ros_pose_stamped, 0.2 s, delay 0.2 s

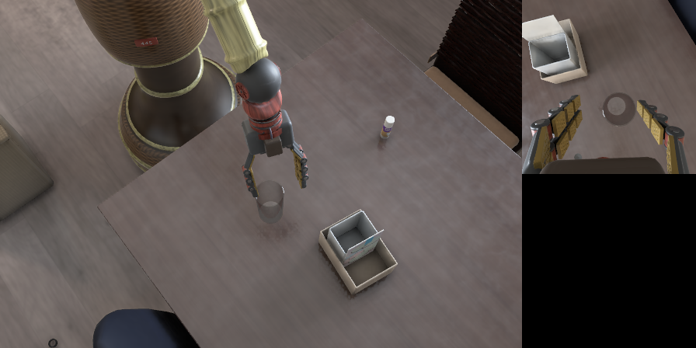R 712 289 178, 35 6 -94, 15 -99 -1, 92. Camera 1170 235 1271, -41 2 -91, 13 99 -4
pose: {position: {x: 0.7119, y: 0.2888, z: 0.1782}, orientation: {x: -0.981, y: -0.074, z: -0.178, w: 0.019}}
gripper: {position: 0.0915}

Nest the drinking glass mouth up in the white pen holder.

pose: {position: {x: 0.6958, y: 0.2662, z: 0.1770}, orientation: {x: -0.982, y: -0.057, z: -0.177, w: 0.011}}
